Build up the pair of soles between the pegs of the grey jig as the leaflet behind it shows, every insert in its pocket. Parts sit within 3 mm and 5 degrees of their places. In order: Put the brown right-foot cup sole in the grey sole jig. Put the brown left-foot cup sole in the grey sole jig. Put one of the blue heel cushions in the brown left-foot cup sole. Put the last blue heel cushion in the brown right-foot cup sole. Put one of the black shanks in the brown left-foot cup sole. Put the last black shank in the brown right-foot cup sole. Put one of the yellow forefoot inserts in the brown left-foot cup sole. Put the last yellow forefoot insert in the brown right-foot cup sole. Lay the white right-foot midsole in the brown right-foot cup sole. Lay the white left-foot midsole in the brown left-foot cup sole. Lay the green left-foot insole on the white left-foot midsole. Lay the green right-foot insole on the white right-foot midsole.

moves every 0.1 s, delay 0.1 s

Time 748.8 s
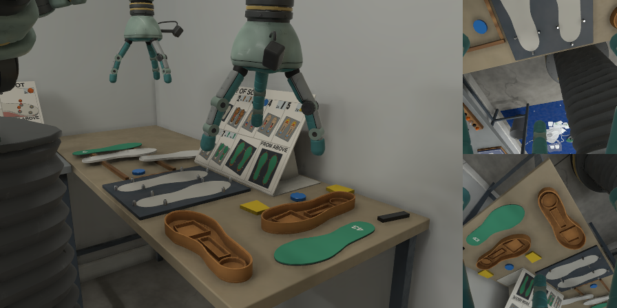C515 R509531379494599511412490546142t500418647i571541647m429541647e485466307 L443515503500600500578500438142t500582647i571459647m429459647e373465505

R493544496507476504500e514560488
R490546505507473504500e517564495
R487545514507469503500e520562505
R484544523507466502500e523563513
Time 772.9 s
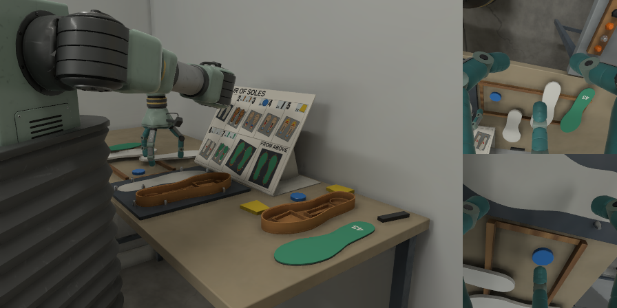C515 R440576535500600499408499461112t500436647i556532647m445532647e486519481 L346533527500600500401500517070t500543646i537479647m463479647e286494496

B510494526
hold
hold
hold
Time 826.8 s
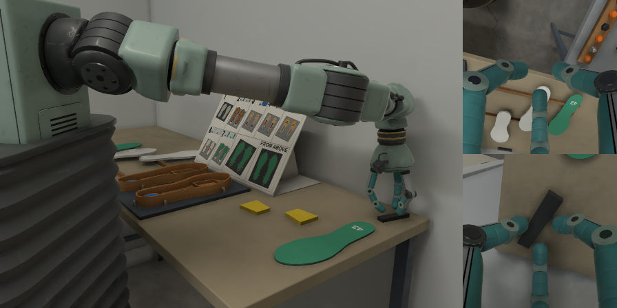C515 R592589457508599492464510593029t500477647i520512646m480511647e540518409 L344533527500600500401500513029t500523646i520489647m481489647e284494494

hold
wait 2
R499498499
Rt500503500i498499500m503498500
Rt500505500i496498500m505497500
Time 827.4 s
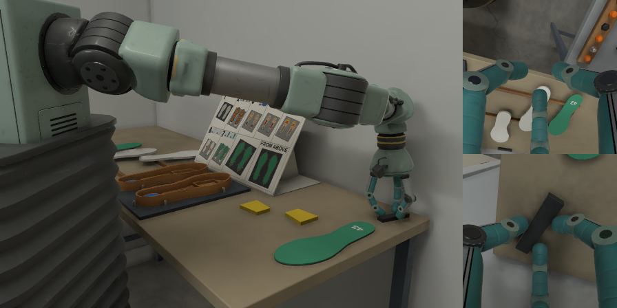C515 R592590457509599492464510593029t500478647i520511646m481511647e540519409 L344533527500600500401500513029t500523646i520489647m481489647e284494494

Rt500505500
Rt500505500i496497500m505497500
Rt500501500i496497500m505497500
Ri496497500m505497499
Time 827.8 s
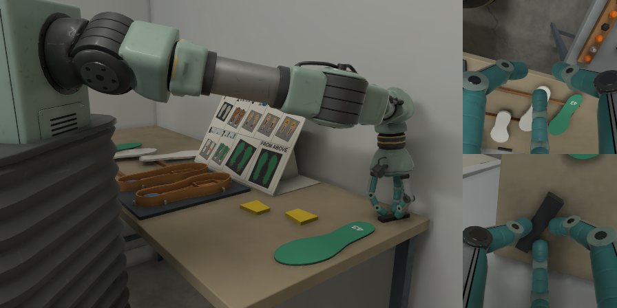C515 R592589457509599492464510593019t500482647i515509647m486509648e540519409 L344533527500600500401500513029t500523646i520489647m481489647e284494494

Rt500499499i495497500m506496499
Ri495497499
Ri495497500
Rt500505499i497498498m503497498
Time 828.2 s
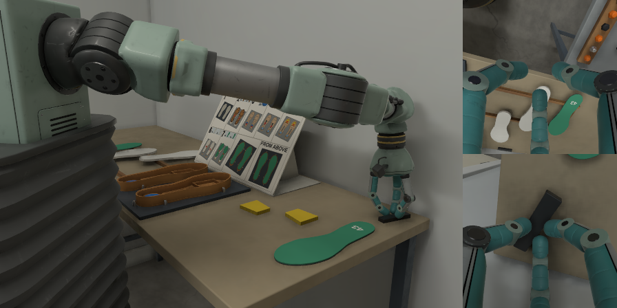C515 R592590457509599492464510593012t500481646i510506647m491506647e540519409 L344533527500600500401500513029t500523646i520489647m481489647e284494494

Rt500506498i496497497m504497497
Rt500506499m504497497
hold
Rm503497498
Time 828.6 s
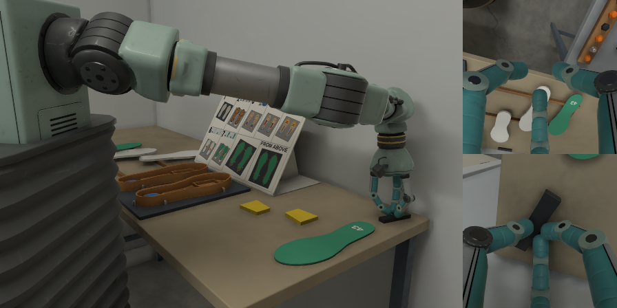C515 R592589457509599492464510593007t500484647i508506645m493505645e540519409 L344533527500600500401500513029t500523646i520489647m481489647e284494494

Rt500504498
hold
hold
R498495499
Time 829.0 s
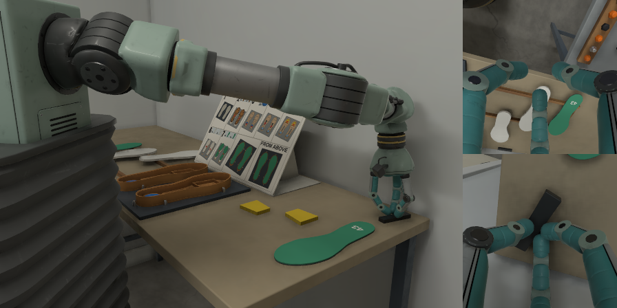C515 R592589457509599492464510593007t500484646i508506645m493506645e540519409 L344533527500600500401500513029t500523646i520489647m481489647e284494494

R497489500
R493475501500499500500
R486462504500497500500
R469459508500491501500
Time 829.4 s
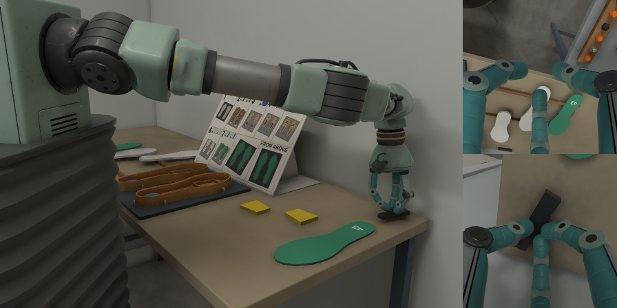C515 R590584457509599492464510593007t500484646i508506645m493505645e541516407 L344533527500600500401500513029t500523646i520489647m481489647e284494494

R451464512500483503500
R436476515500472504500
R429486516499463505500
R426493517499455506500
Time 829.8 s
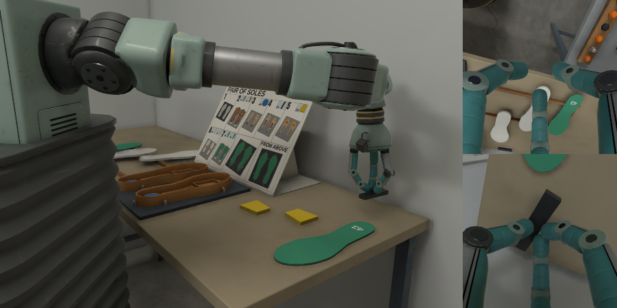C515 R574575462508600494442509581007t500484646i508506645m493505645e542509401 L344533527500600500401500513029t500523646i520489647m481489647e284494494

R424497517499450506500
R424498517500448506500
R424498516500446506500
R424498516501446506500
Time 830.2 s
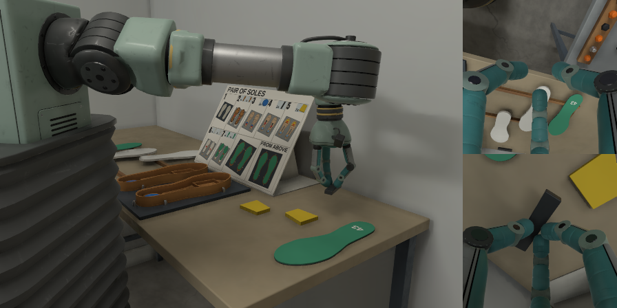C515 R551575468505600496408506540007t500484646i508506645m493505645e542509400 L344533527500600500401500513029t500523646i520489647m481489647e284494494

R425498517501446506500
R425499518502446505500
R426499519502446505500
R427499521503446504500e495521534
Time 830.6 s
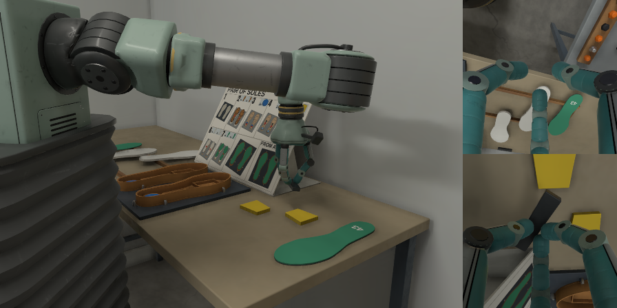C515 R528575474500600499402500482007t500484646i508506645m493505645e541513405 L344533527500600500401500513029t500523646i520489647m481489647e284494494

R427498523503446503500e493520542
R428498526504446503500
R429498529504446503500
R431499531505446502500
